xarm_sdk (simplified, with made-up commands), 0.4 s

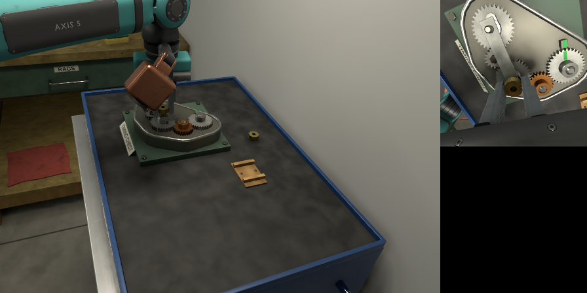R 608 84 1053, 0 0 -100, 92 -39 1, 23. Camera 271 -518 1467, 52 61 -60, 80 -60 8
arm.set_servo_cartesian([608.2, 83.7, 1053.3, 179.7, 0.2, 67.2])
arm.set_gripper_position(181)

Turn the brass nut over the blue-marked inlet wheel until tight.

arm.set_servo_cartesian([607.9, 83.5, 1054.1, 179.8, 0.2, 81.2])
arm.set_gripper_position(258)
